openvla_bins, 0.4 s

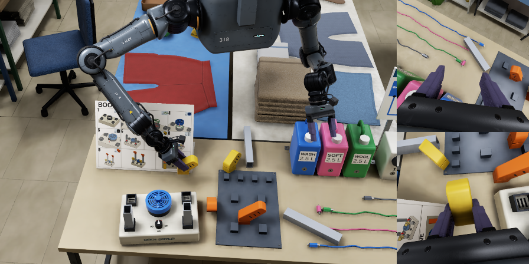R -57 129 1891, 58 56 60, 8 69 -72, 37. L 472 15 1754, 17 98 12, -96 19 -20, 70. Base. Camera 2383, 0 -72 -69

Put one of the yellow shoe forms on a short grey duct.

106 139 89 128 172 168 3 128 128 128 128 128 128 191 128 128 128
